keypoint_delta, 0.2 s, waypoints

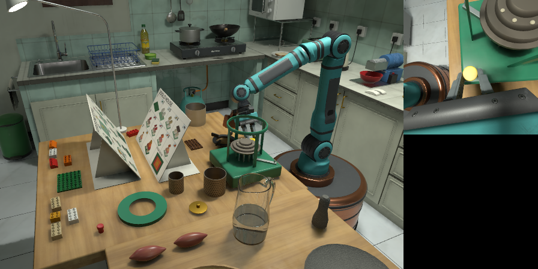R 243 727 1332, 25 85 -47, -87 -1 -49, 31. Base. Camera 811, 0 47 88, 100 -1 0

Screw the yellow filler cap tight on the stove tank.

R531501509451499462447500505 B500500500
